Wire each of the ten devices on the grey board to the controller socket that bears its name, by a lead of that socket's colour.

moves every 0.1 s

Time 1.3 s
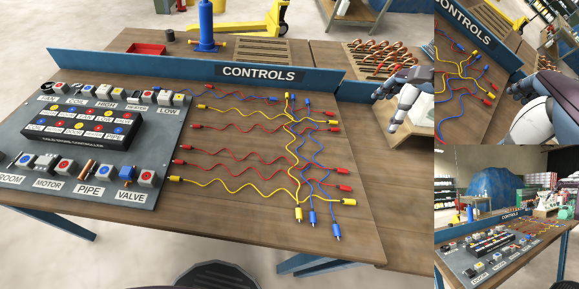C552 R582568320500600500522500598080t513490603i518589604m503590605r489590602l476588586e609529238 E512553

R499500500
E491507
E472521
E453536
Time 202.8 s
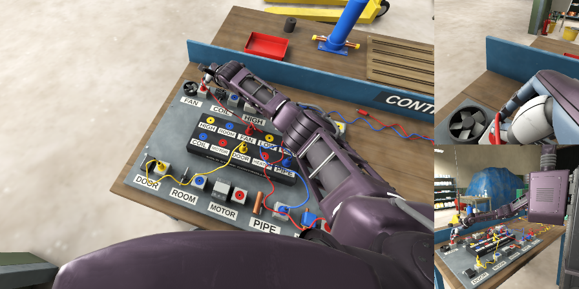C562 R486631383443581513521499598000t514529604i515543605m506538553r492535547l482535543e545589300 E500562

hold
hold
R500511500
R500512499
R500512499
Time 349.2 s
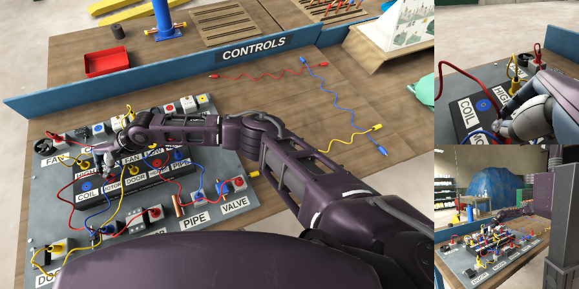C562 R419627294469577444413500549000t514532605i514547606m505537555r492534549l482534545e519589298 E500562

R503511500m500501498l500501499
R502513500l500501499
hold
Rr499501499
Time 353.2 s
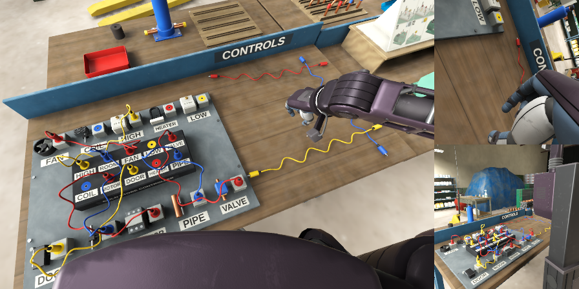C562 R555608325535593511442513581016t512519604i513559605m505536562r491534555l482533550e607553266 E500562

R562509512512506486500
R560511512511505487500
R559514512510505488500
R556517511510505489500
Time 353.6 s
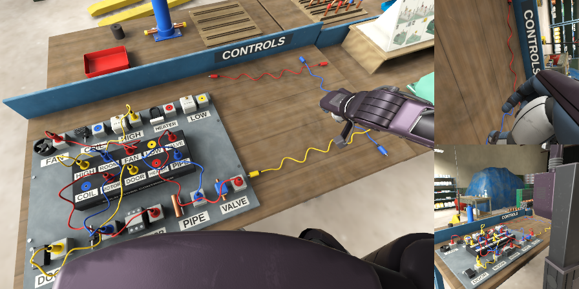C562 R581613330552583521451509586016t512519604i513559605m505536562r491534555l482533550e611553254 E500562

R554520510510504489500
R552522510509504490500
R551524510508504491500
R550524511508504491500e499505503
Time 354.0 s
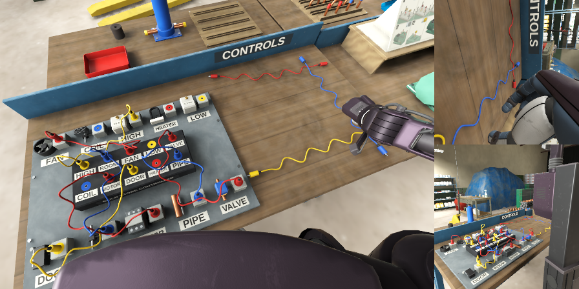C562 R604622334564572527457505590016t512519604i513559605m505536562r491534555l482533550e612554250 E500562

R550524511507503492500e498506506
R549523511507503493500e497509508
R548523510506503494500e496512510
R543521510505502495500
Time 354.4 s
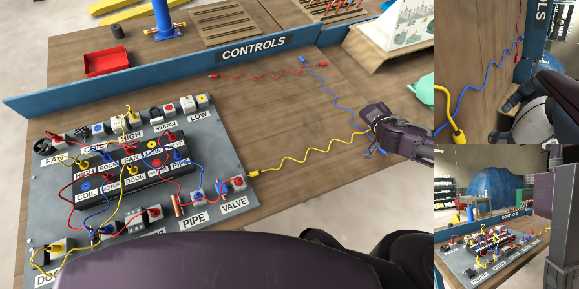C562 R625631338572563530460501592016t512519604i513559605m505536562r491534555l482533550e610558253 E500562

R533516508503501497500
R523511505
R514506503501501499500
R509503502
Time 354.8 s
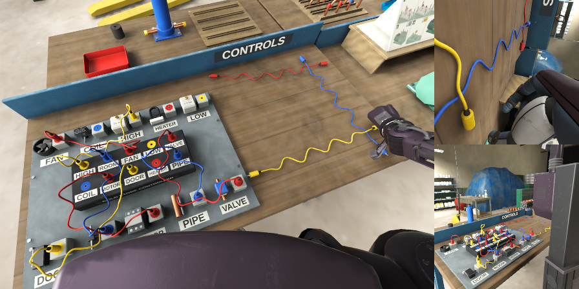C562 R635636340574560531461500592016t512519604i513559605m505536562r491534555l482533550e609562256 E500562

hold
R500500501
R499499500
hold
hold
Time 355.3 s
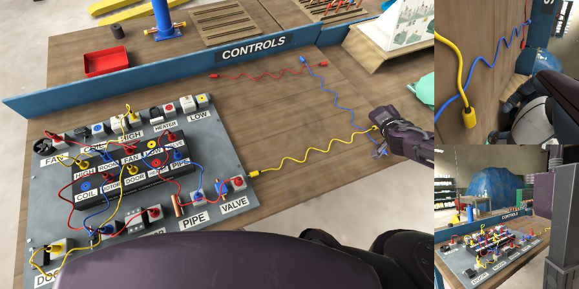C562 R636636340574560531462500592016t512519604i513559605m505536562r491534555l482533550e608563257 E500562

hold
hold
R498498501
hold
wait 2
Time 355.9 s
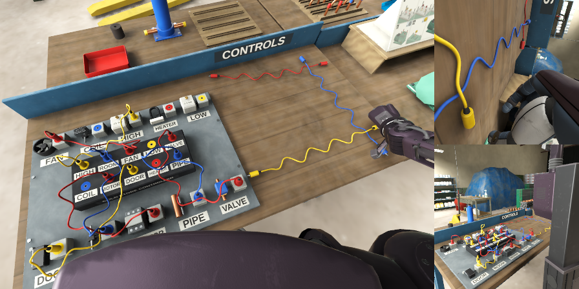C562 R635636341574560531462500592016t512519604i513559605m505536562r491534555l482533550e608563257 E500562

R501507500500500501500
R503516500
R503521501500499501500
R503521502
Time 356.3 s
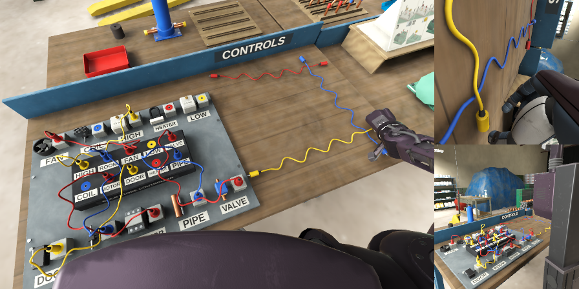C562 R637642341573561531461500592016t512519604i513559605m505536562r491534555l482533550e607567259 E500562

R503517501
R502513500
R501507500
hold
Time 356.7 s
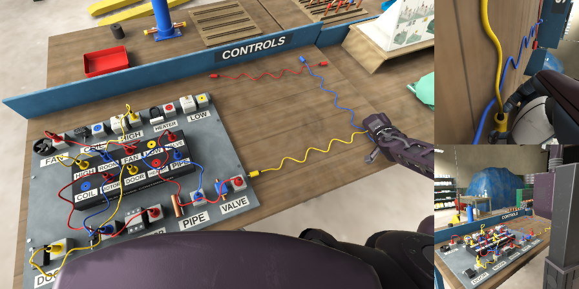C562 R638647341573561531461500592016t512519604i513559605m505536562r491534555l482533550e604572261 E500562

hold
Rt500504500i500496500
hold
Rt500504500i500496500
Rt500504500i500496500
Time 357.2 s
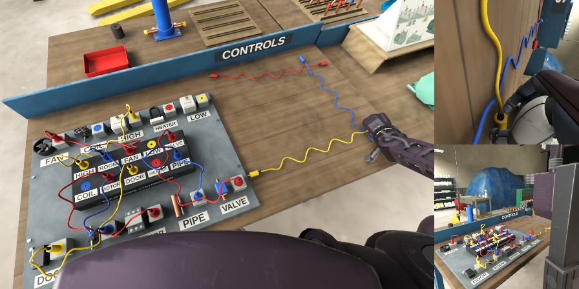C562 R638647341573561531461500592010t513523604i513556605m505536562r491534555l482533550e604572261 E500562

Ri500496500
Rt500503500i500495500
Rt500503500i501495500
Rt500504500i501495500
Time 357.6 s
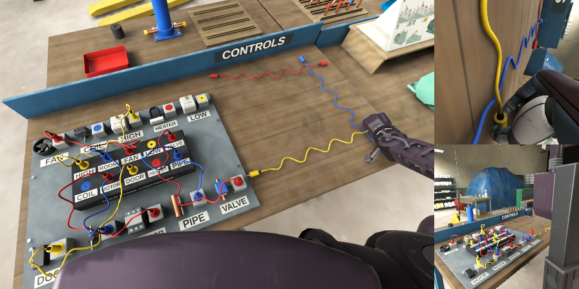C562 R638647342573561531461500592006t513526604i513552606m505536562r491534555l482533550e604572261 E500562

Rt500503499i500497499
Rt501508498i501493497m500500498r500500498l500500499
R499498500t502511496i502489495m500500497l501500498
R498491500t501511496i502489496r500500498
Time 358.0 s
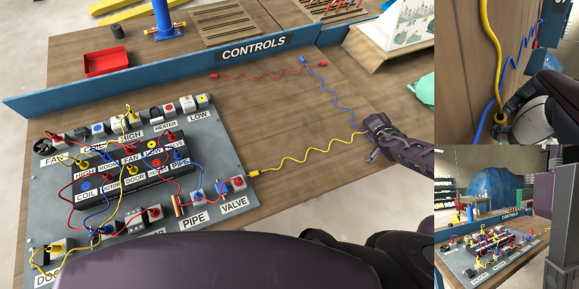C562 R638647342573561531461500592004t513527604i513551605m505536561r491534554l482533549e604572261 E500562

R497482500t501512496m500500497r500500498l501500498
R493474500m500500497r500500498l501500498
R489471501r500500498
R487475501t501511497i501489497m500500497r500500498l500500498
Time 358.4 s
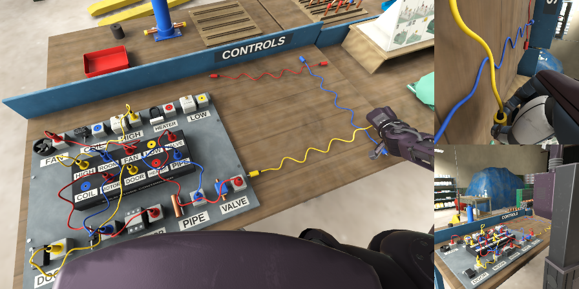C562 R636638342573561531461500592004t513527604i513551605m506536558r492534552l483533547e607565258 E500562

R489482501
R493490501m500500497r500500498l500500498
hold
hold
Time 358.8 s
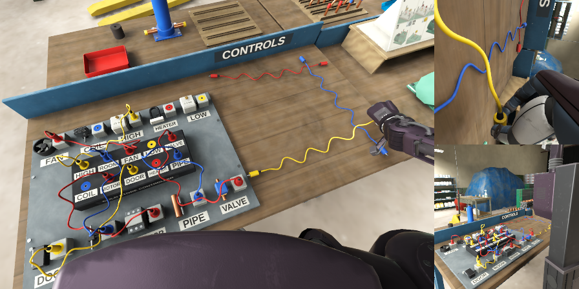C562 R633633342573561531461500592004t513527604i513551605m506537554r492534549l482533545e609562257 E500562

Ri502489496m500501498r500501498l500501499
R497499500
R490495501
R481491503500500501500
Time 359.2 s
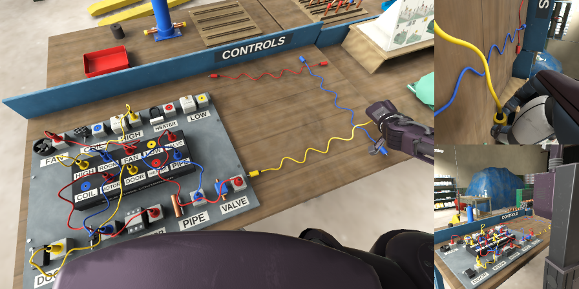C562 R631632343573561531461500592004t513527604i513550605m506538553r492535548l482534544e609561257 E500562

R470484505501501504500
R460480507502502508500e501489502
R452476508503502511500
R449474509504502514500
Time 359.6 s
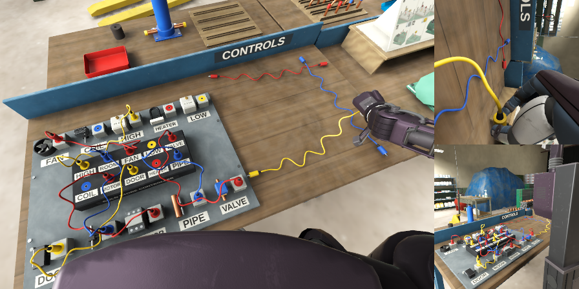C562 R614625346565569532464492593004t513527604i513550605m506538553r492535548l482534544e609558257 E500562

R446475509504502517500
R444476510503503519500
R442479510503503521500
R440481511503503523500
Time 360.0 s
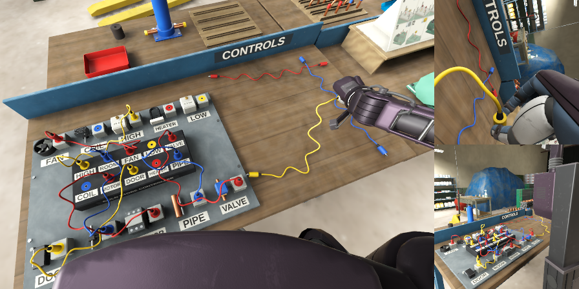C562 R590616350545583533472478593004t513527604i513550605m506538553r492535548l482534544e609557260 E500562

R438486511502504525500e492501520
R435489512501504526500
R434493512500504527500
R432497512498504528500
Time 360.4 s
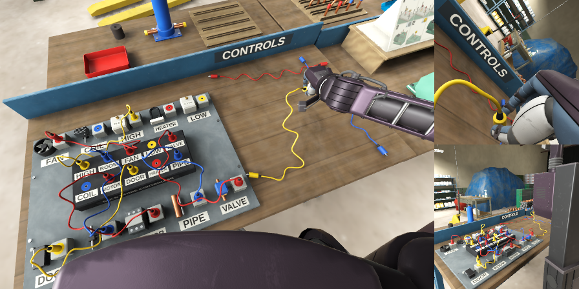C562 R562613356513594532488469594004t513527604i513550605m506538553r492535548l482534544e604559270 E500562

R432499512497504528500e480511530
R432499513496503528500
R431499513495503527500
R432500512493503525500
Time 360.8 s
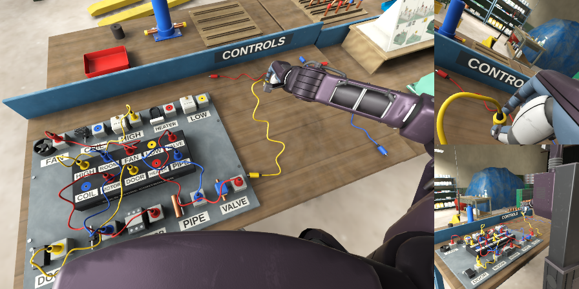C562 R533612361477594526505474596004t513527604i513550605m506538553r492535548l482534544e595565282 E500562

R432500512492502524500
R432501512492502522500e464516527
R435506512492502519500e461516525
R438512511493501516500t502512496r500501499l500501499e458518522
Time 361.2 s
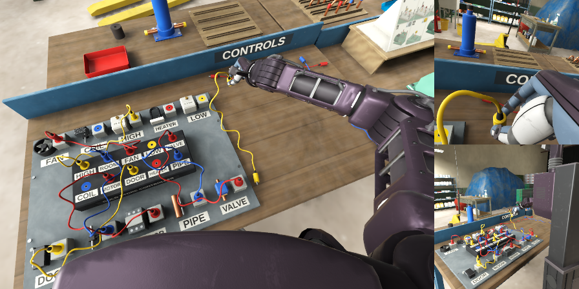C562 R505614366450585517513489598004t513527604i513550605m506538553r492535548l482534544e580572294 E500562

R445520509494501513500e459520516
R454526508495501511500e461521511
R465530505496501508500
R477529503498500504500
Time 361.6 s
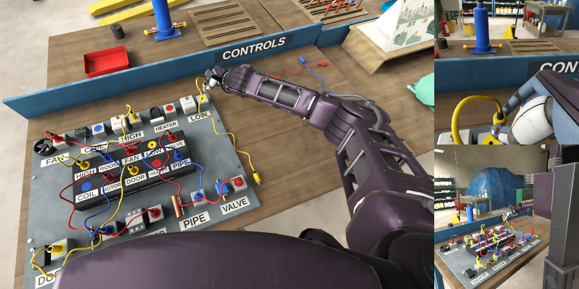C562 R487625370439578511515498599004t513527604i513551605m506538553r492535547l482535543e564580299 E500562

R487522502499500502500
R493513500
R497506499
R499502499
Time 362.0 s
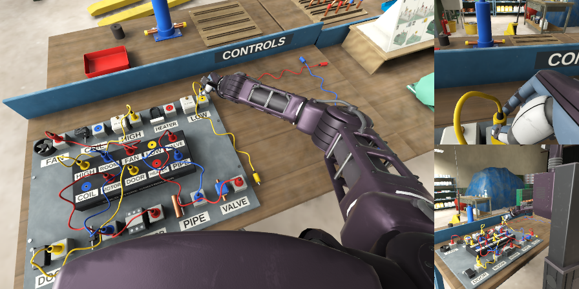C562 R485630370438578511515499599004t513527604i513551605m506538553r492535547l482535543e559584299 E500562

hold
hold
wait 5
R500501498500500498500
R500503497500500497500
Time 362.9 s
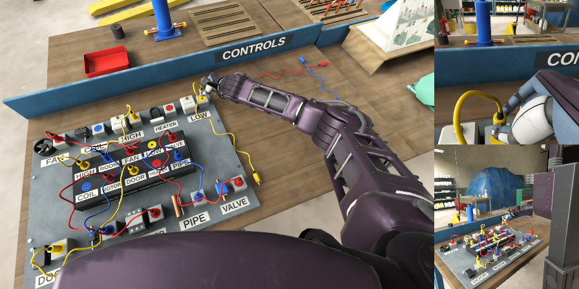C562 R485631370439579511515498599004t513527604i513551605m506538553r492535547l482535543e559584299 E500562

R499503497
R498503498500500499500
R499503499
R499503499
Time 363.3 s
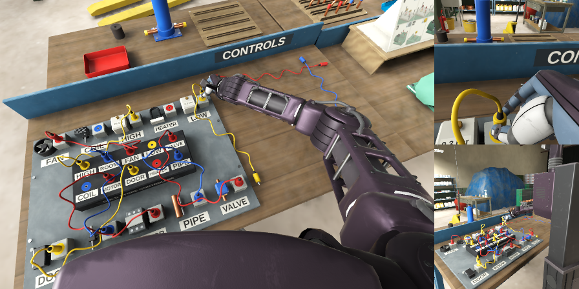C562 R485632370440580511515498599004t513527604i513551605m506538553r492535547l482535543e558585299 E500562

R499502499
R499502499501500500500
R499502499
hold
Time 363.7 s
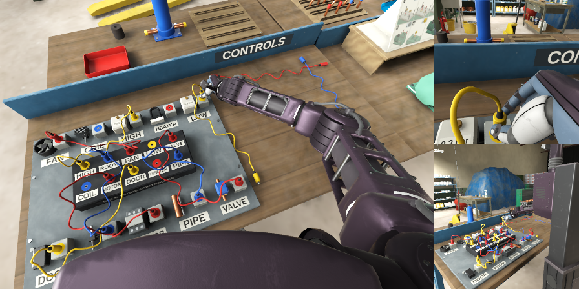C562 R485633370440579511515497599004t514527604i513551605m506538553r492535547l482535543e558585299 E500562

hold
Rt502517494i503483493
Rt503521492i504479491
R499503499501500499500
R499504499i504479490
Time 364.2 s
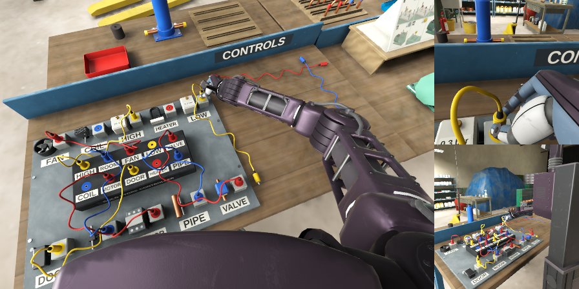C562 R485633370440579512515497599003t514528604i513550605m506538553r492535547l482535543e558586299 E500562

R499505499t501521491r500501500
R499505499501500500500
R499505498
hold
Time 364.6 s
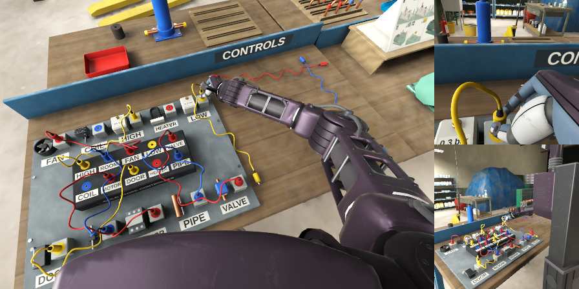C562 R485633370440579513515495599003t515528604i513551605m506538553r492536547l482535543e558587298 E500562

hold
Rt499520492i504478490
Rt499521492i504477490
R499504499500500499500t500522491i505476489
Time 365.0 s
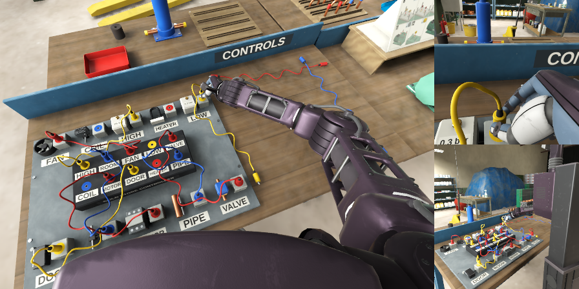C562 R485633370440579513515495599003t515528604i514551605m506538553r492536547l482535543e558587298 E500562

R500504499501500499500
R500505499
R500506499501500499500
R499506499
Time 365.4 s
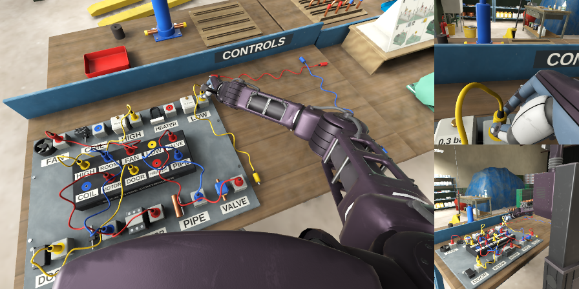C562 R485634370441579515515493599003t515528604i513550605m506538553r492536547l482535543e558587298 E500562

R499506499
R499506499
hold
hold
R499502499500500499500t499512496i502487495
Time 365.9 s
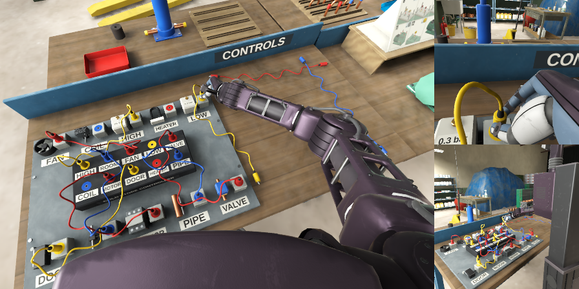C562 R485634370441579515515492599003t515528604i513550605m506538553r492536547l482535543e558588298 E500562

R500499499t501500500i500499500
R500499499t500498500i500502500
R500498499t501496500i500504500
R502493499496500501500t500497500
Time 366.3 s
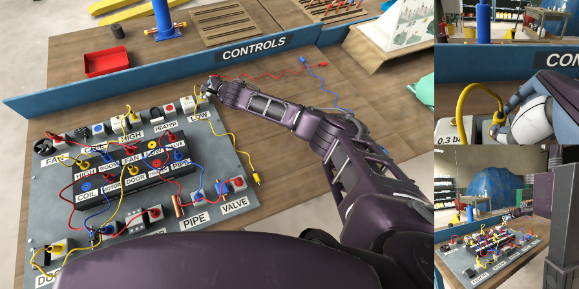C562 R486633369441580515515493599008t515525604i513554605m506538553r492536547l482535543e559587297 E500562

R504487499493500501500e507482508
R503489499494500501500t499498500i500502500m500499504r500498502l500500502e506484507
Rm500499506r500497503l500499503
Rt498499500m500499507r500498505l500498505
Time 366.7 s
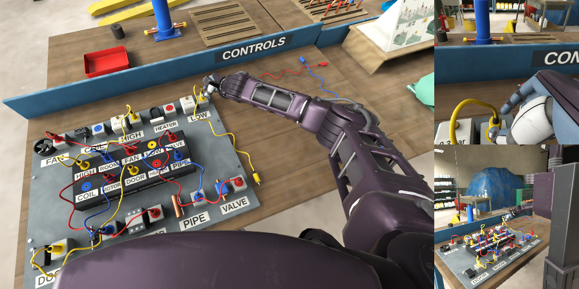C562 R487630369440579509515500599011t514523604i513556605m506536557r492534549l482534545e561583299 E500562

Rm500500503
Rm500500502l500500503
R496499500m500500502r500500502l501500501
R493499500t500504500i500496500m499500503r500500503l501500502
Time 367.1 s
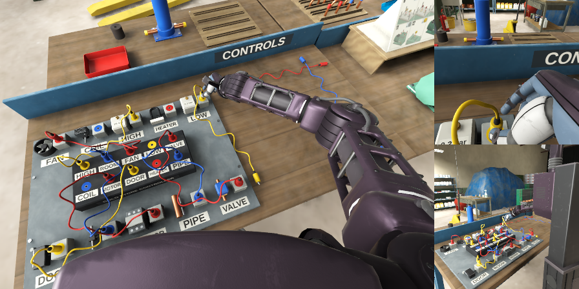C562 R486630369440579509515500599011t513522604i513556605m506536560r492534553l482533548e560583299 E500562

R494499500
Ri500496500
Rt500503500i500496500
Rt499503500i500496500
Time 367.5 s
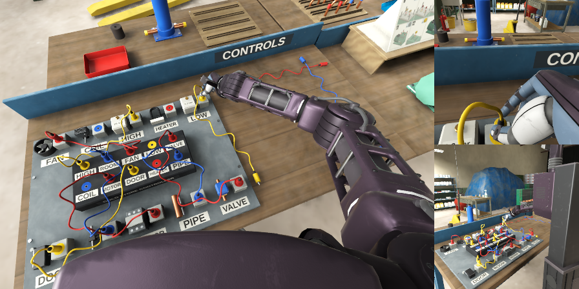C562 R485630369440579509515500599004t513527604i513551605m505536562r492534555l482533550e559583300 E500562

Ri500495500
Rt500503500i501495500
Rt500503500i500495500
Rt500502500i500499500
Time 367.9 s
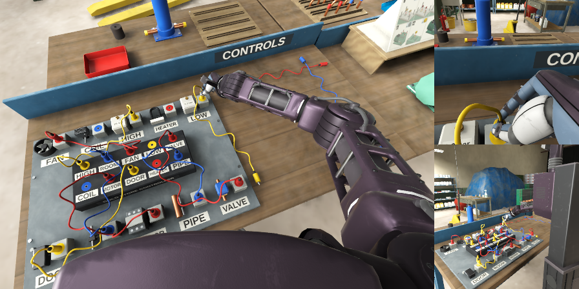C562 R485630369440579509515500599000t512529604i513547606m505536562r492534555l482533550e559583300 E500562

Rt501503499i501496498
Rt501505498i501494497m501500498r500500498l500500498
R497501501t501506498i501493498m501500497
R496502502r500500497
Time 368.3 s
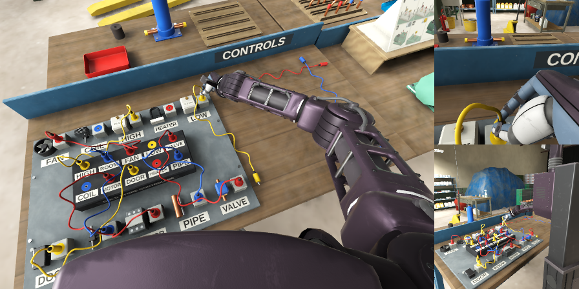C562 R485630370440579509515500599000t513530604i514546605m506536560r492534553l482533548e559583300 E500562

Rm500500497l500500498
Rt500507498i501494498m500500497r500500498
Rt500508498i501493498r500500498l501500498
Rt500510497i501492497m500500497r500500498l501501498
R499503499t500511497i501491497r500500498
R499505499i502490496m500500498r500500498l500500498
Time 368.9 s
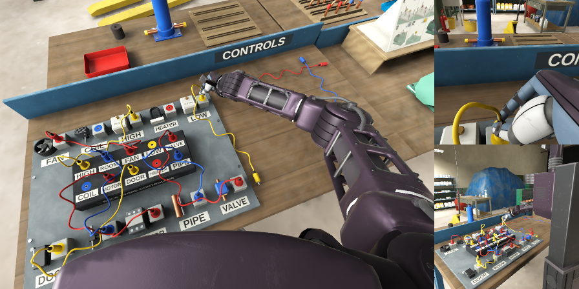C562 R484630370440579510515499599000t513530604i514545605m506536555r492534550l483534545e558583300 E500562

R499509499m500501498l500500498
R500512498r499501498
R500513498
R500513498
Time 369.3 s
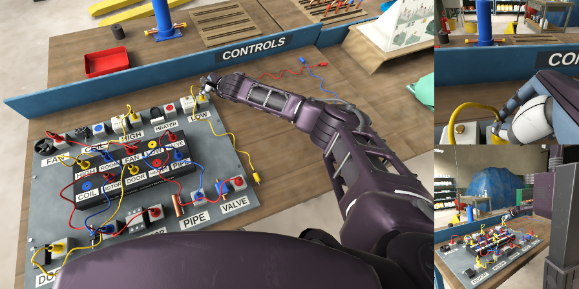C562 R484631371439579510515499599000t514530604i515545605m506537554r492534548l482534543e558584300 E500562

hold
hold
hold
hold
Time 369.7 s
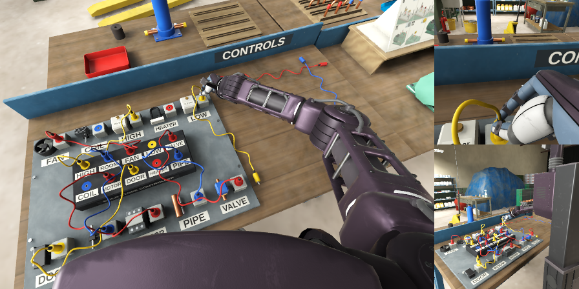C562 R485631371439579510515499599000t514530604i515545605m506537554r491535548l482534543e558584300 E500562

R499503499t500509497i501492497r500501500l500501500
R499498500500500499500t499501499i499501499m500499503r500500503l500500502
R499497500t499492500i498510500m500498506r500501505l500501504
R500496499t499490500i498513500m500499507r500499506l500499505
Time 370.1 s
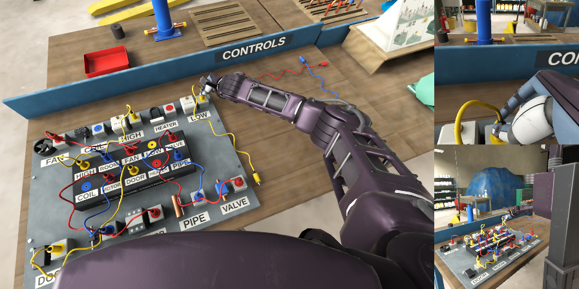C562 R485631370440579510515499599003t513527604i514550605m506536558r491535551l482534546e558584299 E500562

R505490498t500489500i499513500m500500504l500499503
R510482497t500494500i499507500r500500502l500500502
R514471497t500498500m500500502r500500502l500500501e521482501
R514462497l500500501e522477502
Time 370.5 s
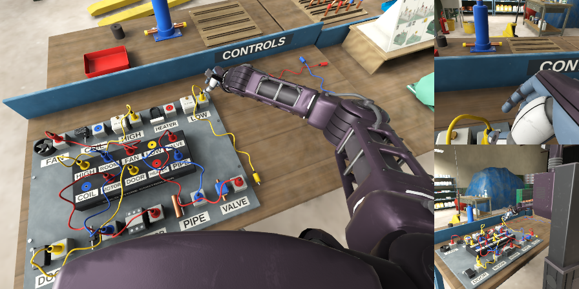C562 R489622369440579510515499599016t513519604i512560605m506536561r492534555l482534549e563580300 E500562

R513458497e521476502
R511459496e518477501
R509467497l501500501e514482500
R507477498e510488499
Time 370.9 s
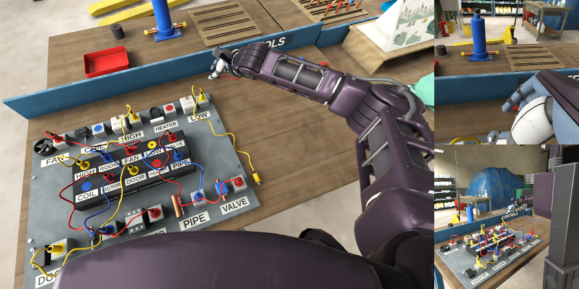C562 R494607369440579510515499599016t513519604i512560605m506536562r492534555l482533550e571571300 E500562

R503489498e506494499
Rl500499500e503496500
hold
hold
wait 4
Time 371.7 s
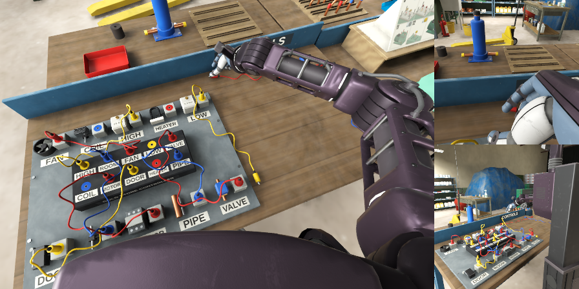C562 R495605368440579510515499599016t513519604i512560605m506536562r492534555l482532550e572569300 E500562

hold
B501498503
R499500499 B503491511
B505481523
B509471536
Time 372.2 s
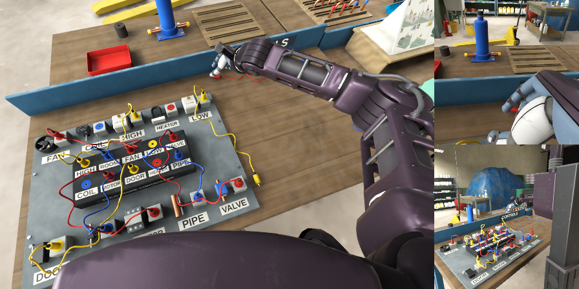C562 R495605368440579510515499599016t513519604i512560605m506536562r492534555l482532550e573569300 E500562

B512462549
B515454558
R500501501 B517448566
B520444572
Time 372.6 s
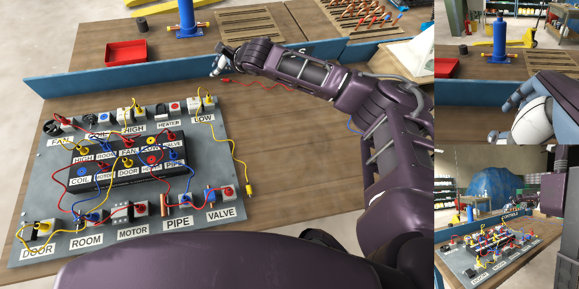C562 R495605368440579510515499599016t513519604i512560605m506536562r492534555l482532550e572569300 E500562

B522440577
B522438578
B522439578
B521440577
